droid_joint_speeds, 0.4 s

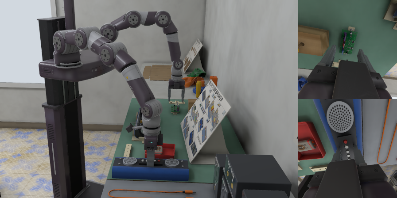R joints 18 78 17 45 0 41 -38, 551 -343 56, -1 0 -100, 34 -94 -1, 38. L joints 25 60 16 90 2 13 -96, 423 354 77, 0 -1 -100, -94 -35 0, 70. Torso joints 854. Base. Camera 966 -1342 697, -37 87 -33, 92 40 1

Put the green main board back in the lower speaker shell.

[0.00, 0.00, 0.00, 0.00, 0.00, 0.00, 0.00, 1.00, -0.02, 0.12, 0.01, -0.09, -0.09, -0.05, 0.10, 0.25, 0.000, 0.000, 0.000, 0.000]
